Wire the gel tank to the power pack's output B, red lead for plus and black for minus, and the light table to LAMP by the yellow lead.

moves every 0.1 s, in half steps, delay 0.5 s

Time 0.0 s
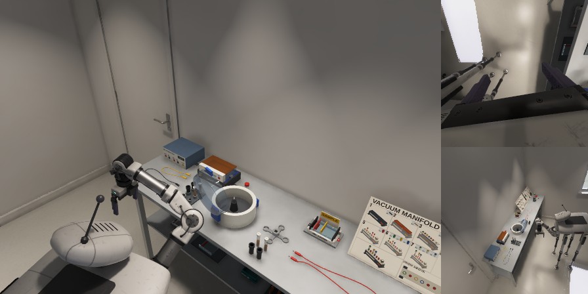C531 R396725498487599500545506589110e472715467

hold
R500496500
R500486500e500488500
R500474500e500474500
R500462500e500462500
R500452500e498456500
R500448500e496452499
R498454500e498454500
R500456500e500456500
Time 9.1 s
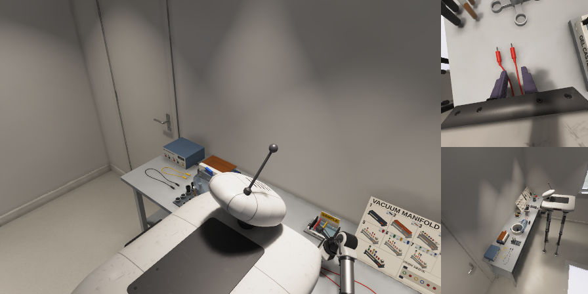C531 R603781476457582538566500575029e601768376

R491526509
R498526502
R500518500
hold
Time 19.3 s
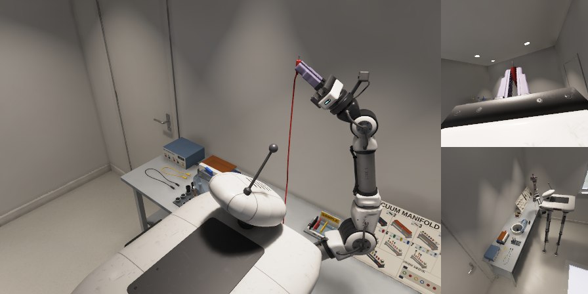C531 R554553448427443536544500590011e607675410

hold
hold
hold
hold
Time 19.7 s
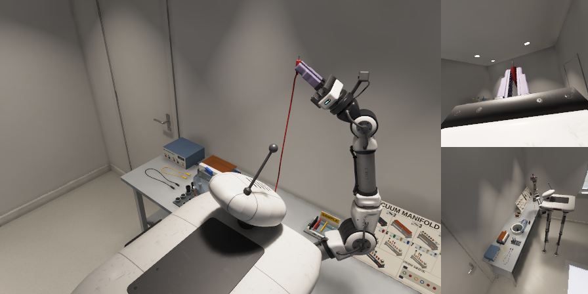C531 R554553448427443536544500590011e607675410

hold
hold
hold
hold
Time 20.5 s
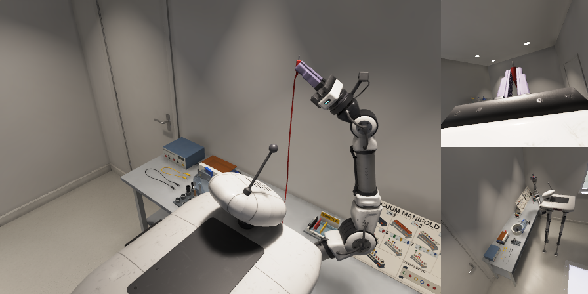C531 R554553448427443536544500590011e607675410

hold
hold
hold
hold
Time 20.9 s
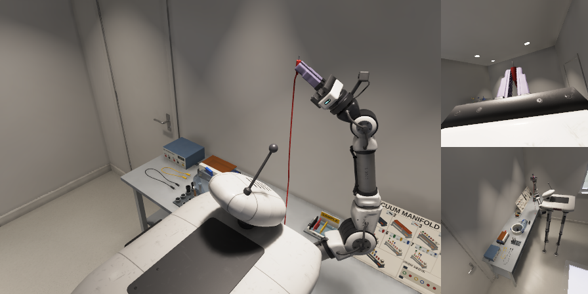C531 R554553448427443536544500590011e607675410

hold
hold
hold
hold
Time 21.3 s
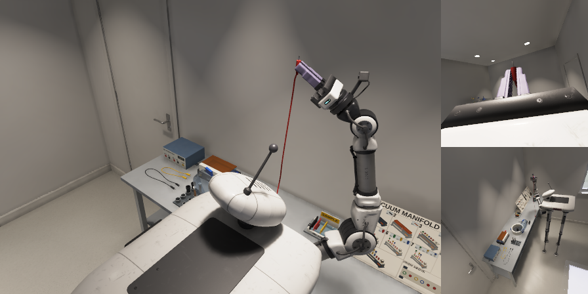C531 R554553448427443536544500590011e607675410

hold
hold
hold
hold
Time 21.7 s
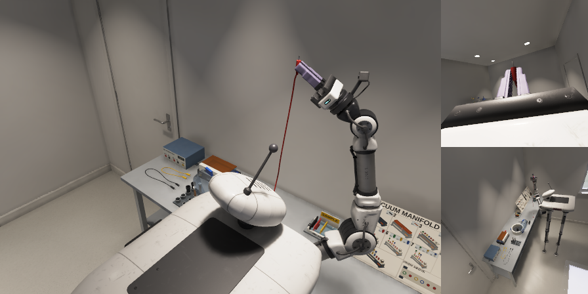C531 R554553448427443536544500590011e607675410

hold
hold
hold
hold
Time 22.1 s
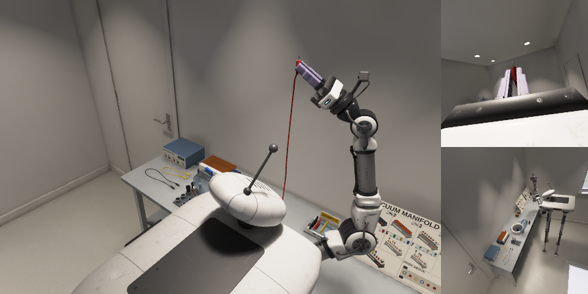C531 R554553448427443536544500590011e607675410

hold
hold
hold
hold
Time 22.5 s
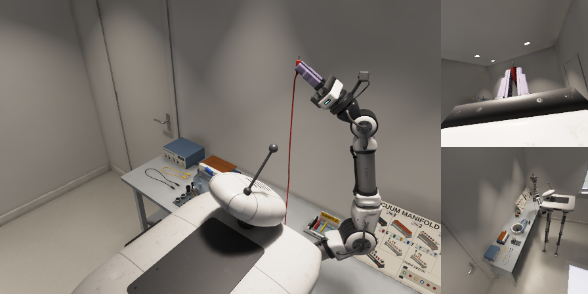C531 R554553448427443536544500590011e607675410

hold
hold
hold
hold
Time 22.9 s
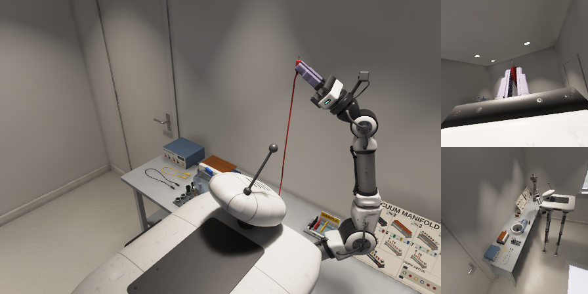C531 R554553448427443536544500590011e607675410

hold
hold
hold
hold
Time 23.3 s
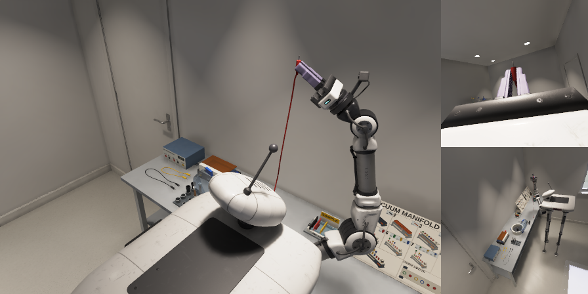C531 R554553448427443536544500590011e607675410

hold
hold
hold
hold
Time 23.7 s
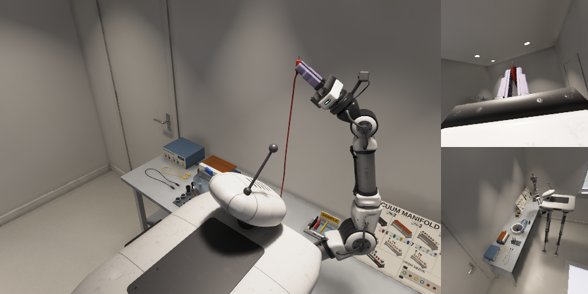C531 R554553448427443536544500590011e607675410

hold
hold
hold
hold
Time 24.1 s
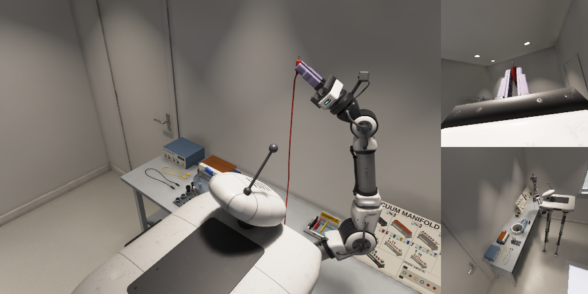C531 R554553448427443536544500590011e607675410

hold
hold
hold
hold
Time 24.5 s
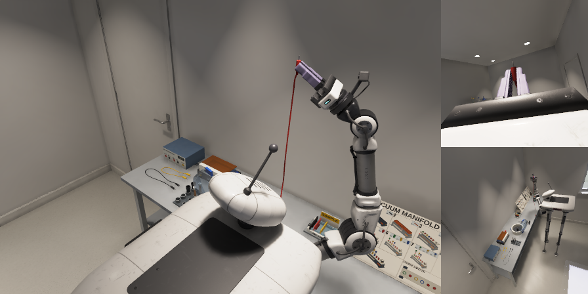C531 R554553448427443536544500590011e607675410

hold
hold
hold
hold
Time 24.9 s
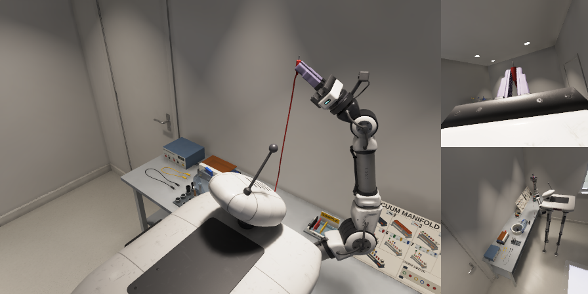C531 R554553448427443536544500590011e607675410

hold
B500501500
B499503500
B499505500
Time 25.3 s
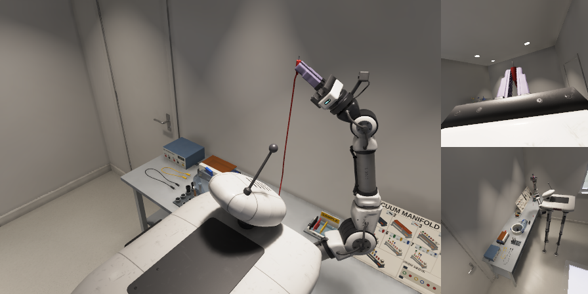C531 R554553448427443536544500590011e607675410

B499507500
B499509500
B498511500
B498513500
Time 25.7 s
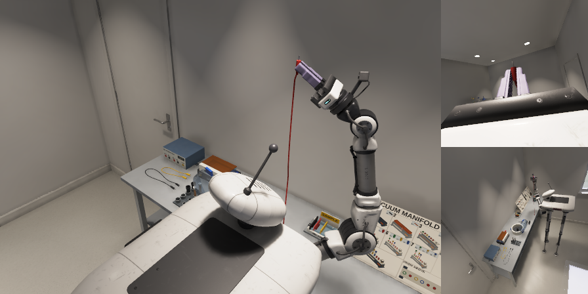C531 R554553448427443536544500590011e607675410

B497514500
B497516500
B497517500
B497519500
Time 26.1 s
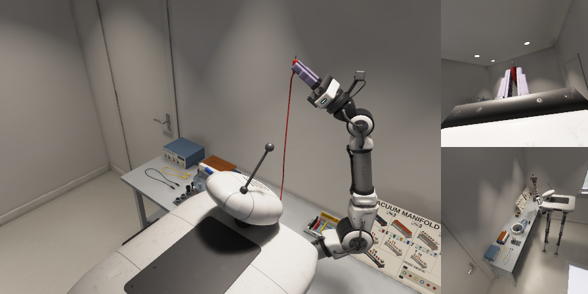C531 R552553449427443536544500590011e605675411

B497521500
B496523500
B496525499
B496526499
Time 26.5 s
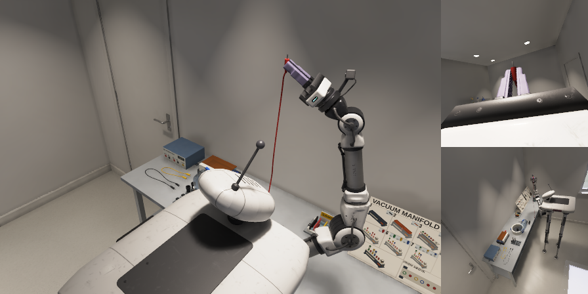C531 R547553452427443536544500590011e599675414

B495527500
B495529500
B495531500
B495532500
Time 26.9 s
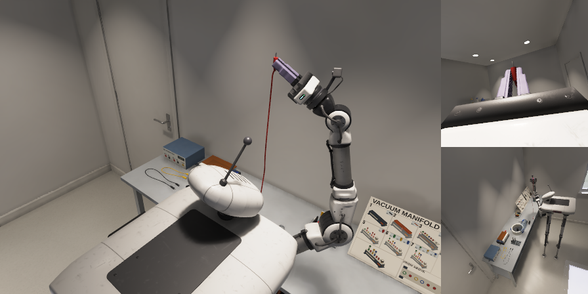C531 R539553457427443536544500590011e592675419

B494533500
B494534500
B494536500
B494537500
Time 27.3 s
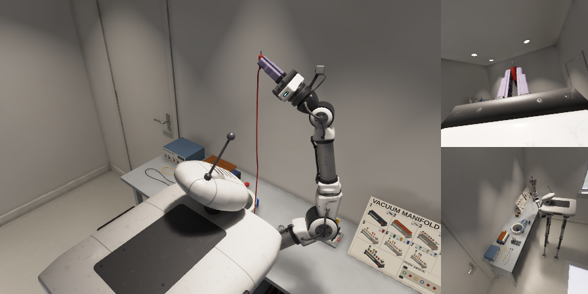C531 R529553463427443536544500590011e582675425

B494538499
B493539499
B493541500
B493542500
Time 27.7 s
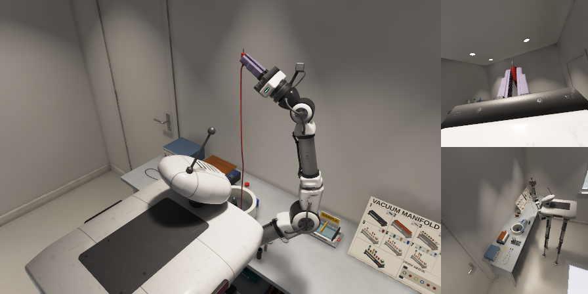C531 R517553470427443536544500590011e570675432

B493542500
B493543500
B493544500
B492545500
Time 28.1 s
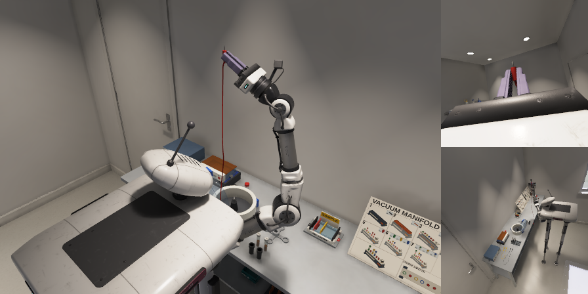C531 R504553478427443536545500590011e556675440

B492546500
B492546499
B492546499
B492547500
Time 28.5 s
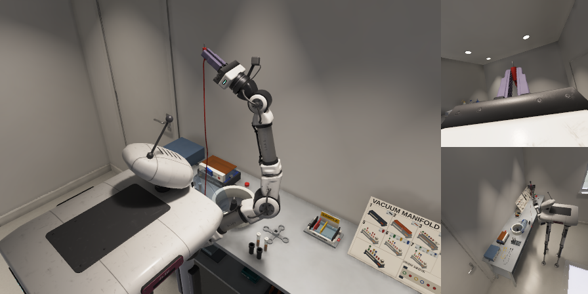C531 R488553488427443536545500590011e540675449

B492548500
B492548500
B492548500
B492548500
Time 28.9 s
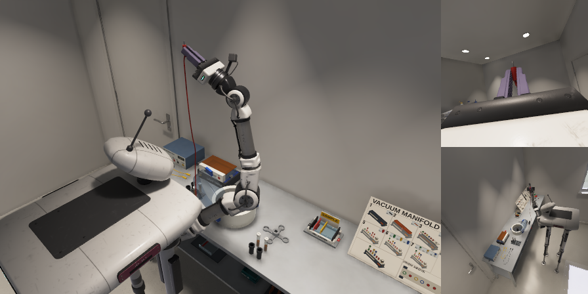C531 R471553498427443536545500590011e524675459

B492548499
B492548499
B492548500
B492549500
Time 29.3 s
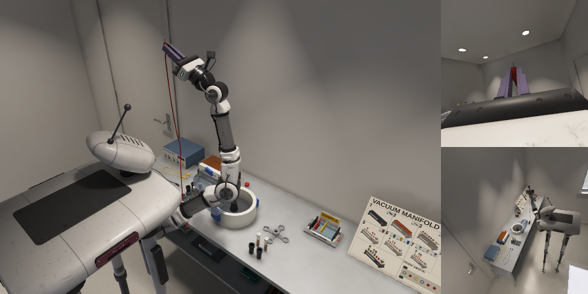C531 R454553508427443537545500589011e506675470

B492548500
B492548500
B492547500
B492547499
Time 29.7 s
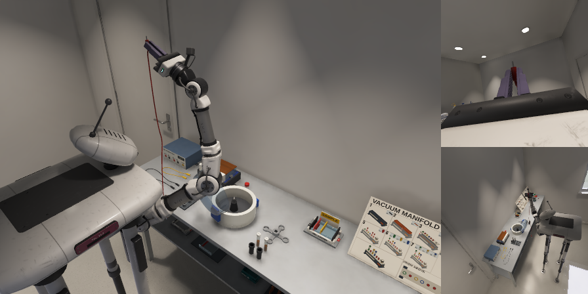C531 R436553518427443537545500589011e489675480

B492547499
B492547500
B492546500
B493545500
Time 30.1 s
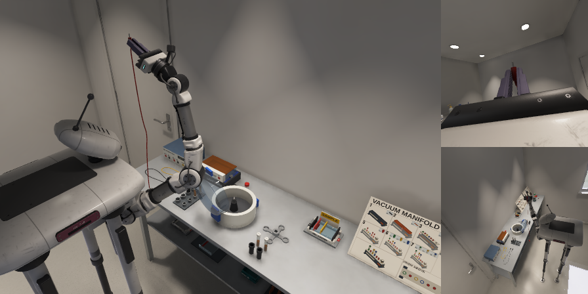C531 R418553529427443537545500589011e471675491

B493544500
B493543500
B493542499
B493541499
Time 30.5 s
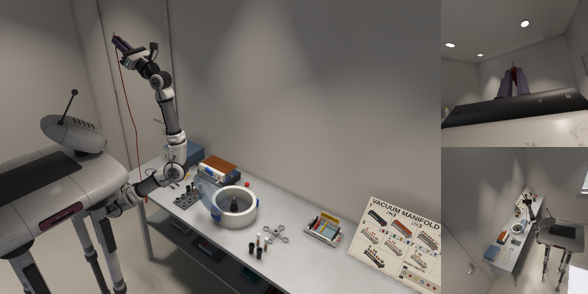C531 R401553539427443537545500589011e454675501

B493541500
B493540500
B493539500
B494537500
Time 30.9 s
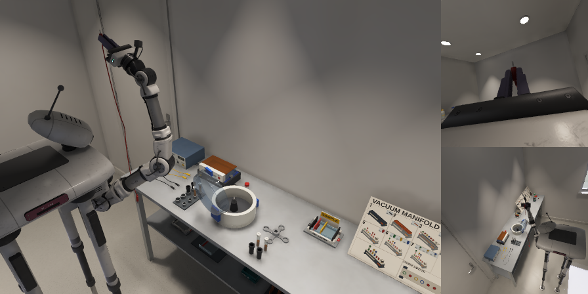C531 R385553549427443537545500589011e438675511

B494536500
B494535500
B494533500
B495532500
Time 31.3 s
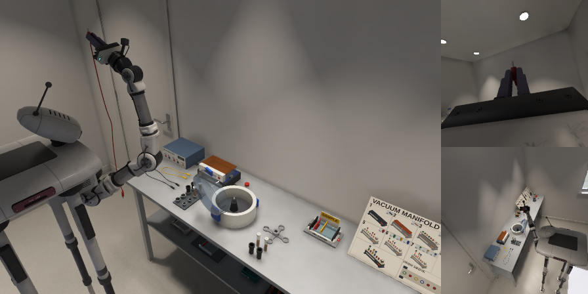C531 R368553559427443537545500589011e419675522

B495531499
B495529499
B495527500
B496526500
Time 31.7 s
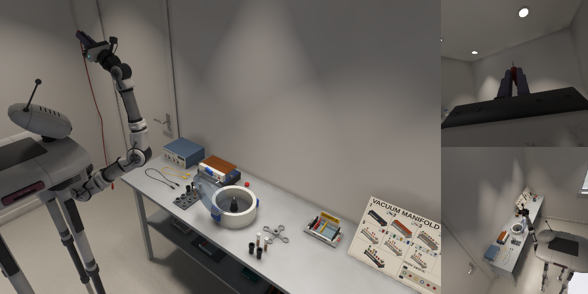C531 R357553566427443537545500589011e409675528

B496525500
B496523500
B496521500
B497520500
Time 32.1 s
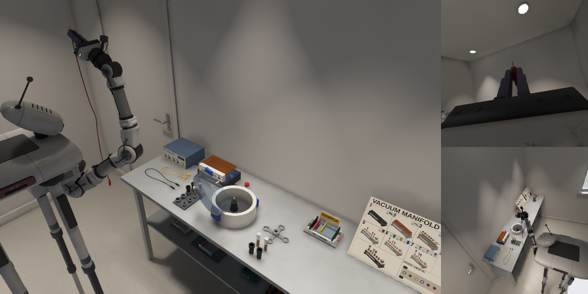C531 R346553573427443537545500589011e398675534

B497518500
B497516500
B498514500
B498513500
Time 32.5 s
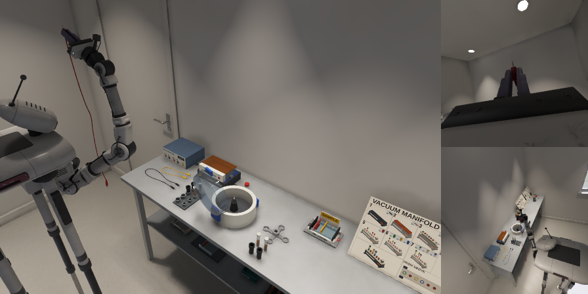C531 R336553579427443537545500589011e389675540

B498511500
B498509500
B499507500
B499505500
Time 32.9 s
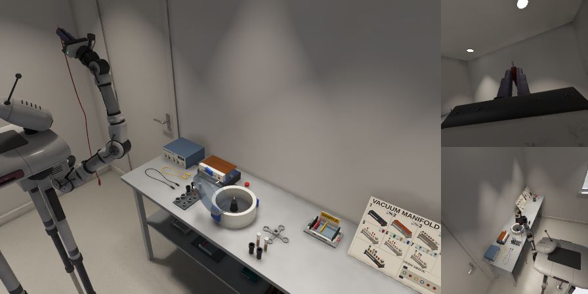C531 R330553583427443537545500589011e382675544

B500503500
hold
hold
hold
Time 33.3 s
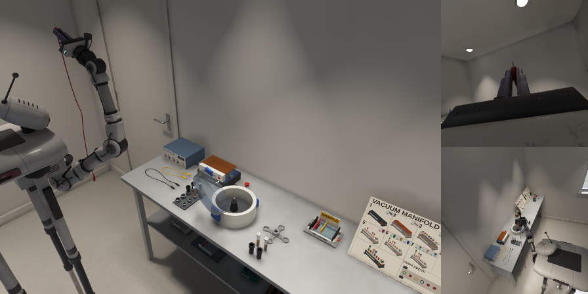C531 R325553585427443537545500589011e378675547

hold
hold
hold
hold
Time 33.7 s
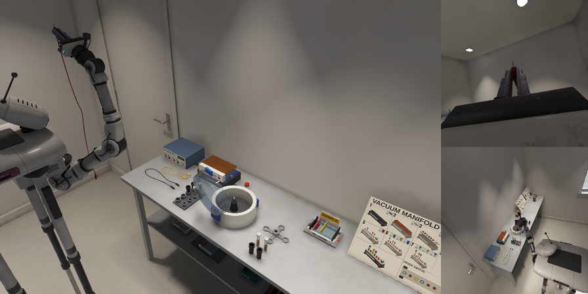C531 R324553586427443537545500589011e377675547

hold
hold
hold
hold
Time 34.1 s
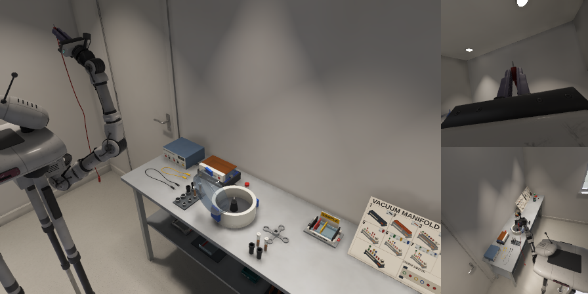C531 R324553586427443537545500589011e377675547

hold
hold
R506504511498504498500
R512508526497510495500
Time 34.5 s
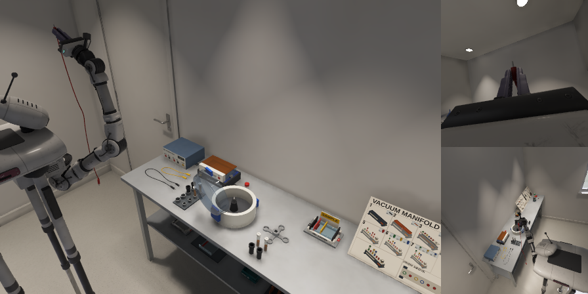C531 R324553586427443537545500589011e377675547

R520512540495518491500
R524516550494522489500
R528520557492526489500
R531520562492526489500
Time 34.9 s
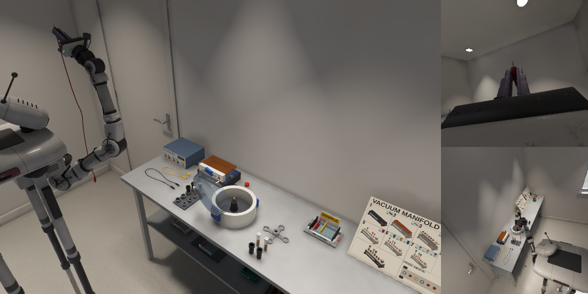C531 R325553586427443537545500589011e377675547

R531520562490526488500
R533520562490528488500
R536522566488532488500
R543526576486534488500
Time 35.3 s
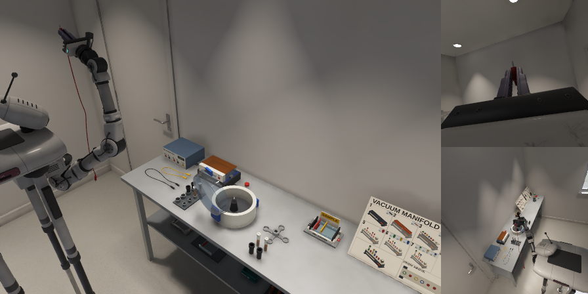C531 R328556594428448547555500584011e376674546

R549532589482540487500e485480506
R560536596478546486500e494488536
R571544588476550488500e500496536
R584552572477550492500e501500516
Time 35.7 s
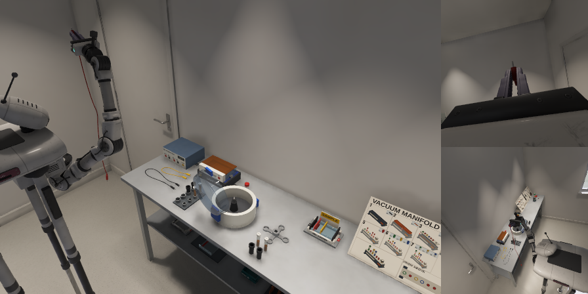C531 R335560607435458563570500572011e374671543

R586554546479548495500e500502488
R583552527481544495500e496500471
R578552516482540497500e497500467
R579552514482538499500e496500471
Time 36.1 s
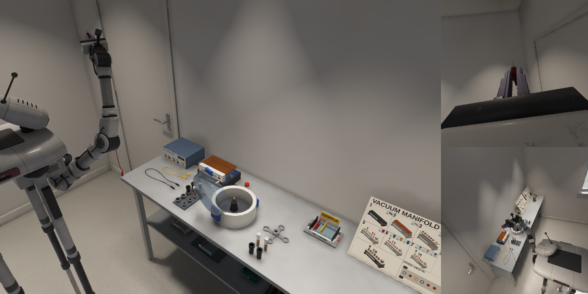C531 R347568627456475586589500546011e371667547

R579552512482538499500e496500477
R579554510482538499500e499502484
R583560499484538501500e511516492
R585566485483536503500e523530496
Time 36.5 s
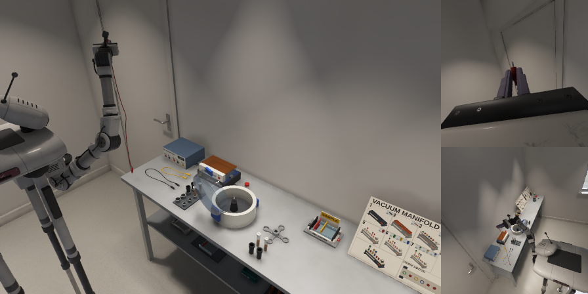C531 R362577636482488598598500518011e371667544

R586572465485532504500e524538475
R583576448487526504500
R579580435489522504500
R573584433489518504500
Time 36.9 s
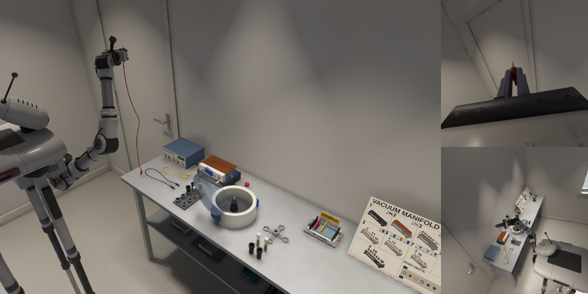C531 R379589639510501599599500490011e371668540

R571588436489514504500
R566590438487512506500
R562592441487512506500
R557596446487510506500
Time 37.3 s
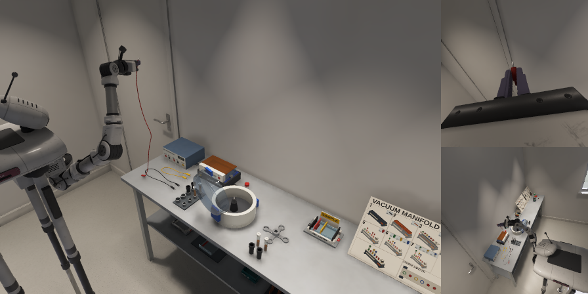C531 R397604632533512594594500467011e375675534

R554602452487508508500
R552606453484506510500
R549610457482504509500
R547614459482502509500
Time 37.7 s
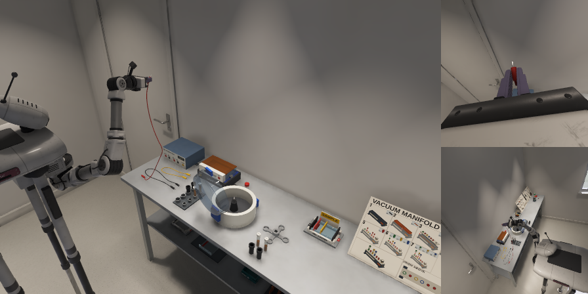C531 R412622619542520588590500457011e378687521

R544618462482502511500
R541620468482502511500
R541620472480500509500
R542622476480500509500
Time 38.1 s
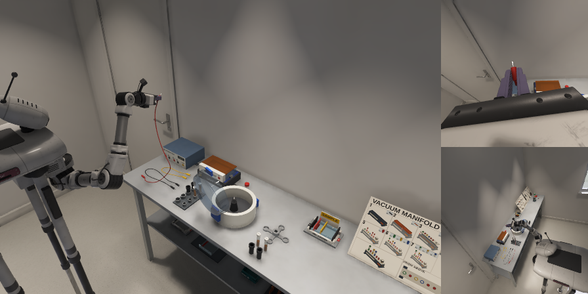C531 R423643608547531583587500451011e378699511

R543622482480500509500
R544622489480502509500
R548620491481502507500
R552618492481502507500
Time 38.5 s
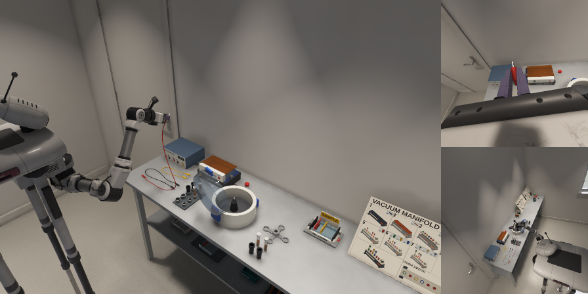C531 R433668600545544578586500450011e378711505

R553614496483504505500
R555612500483506505500
R559610501483506503500
R562608504483506503500
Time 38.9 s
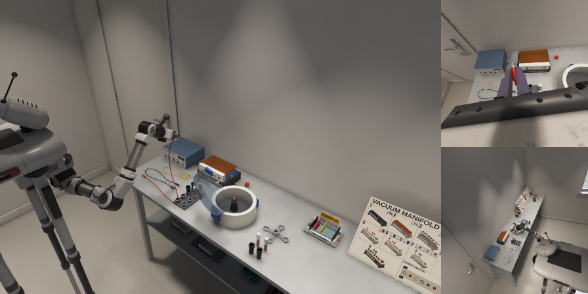C531 R442693596542557570586499450011e377720503

R564606506484508501500
R562600508484508501500
R558588507488508500500
R553576508490508500500
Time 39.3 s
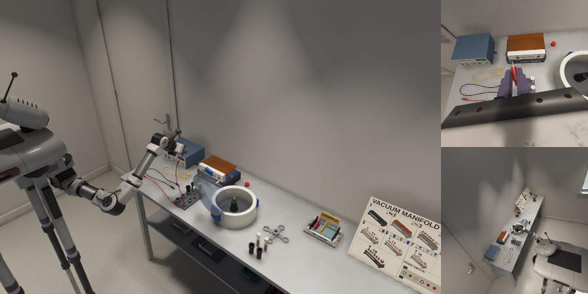C531 R454721596541569560585495447011e379729506

R547562507490508498500
R541552508492508499500
R541546510494506499500
R541546510494506499500
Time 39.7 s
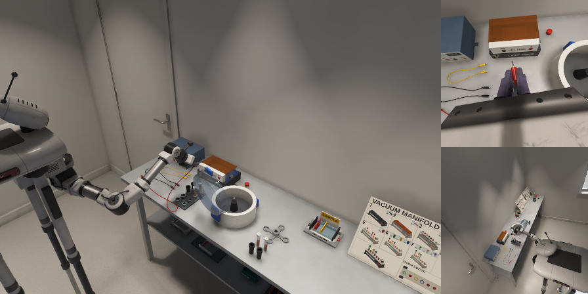C531 R466740597542575551583491445011e382732511

R539546510492506497500
R537542510492508497500
R531534509494506499500
R525526506496504499500
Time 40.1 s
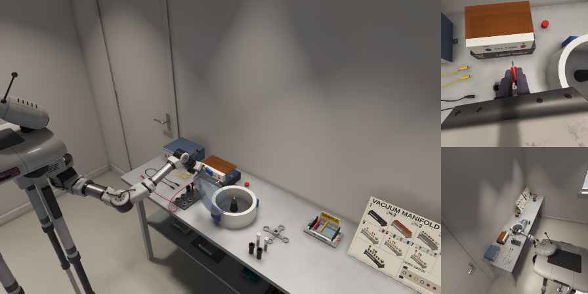C531 R476755598544578543580488441011e385734518

R516518502
R508510501500502500500
hold
hold
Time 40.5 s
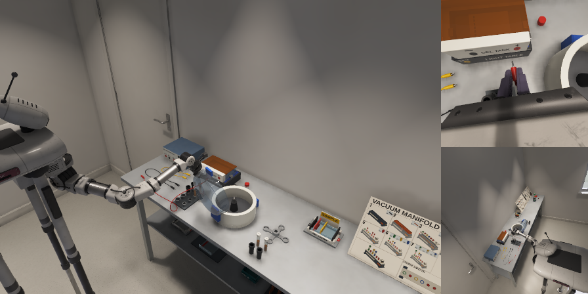C531 R485764601547580537577484438011e387735526

hold
R513512506
R524522514500502500500
R524522518
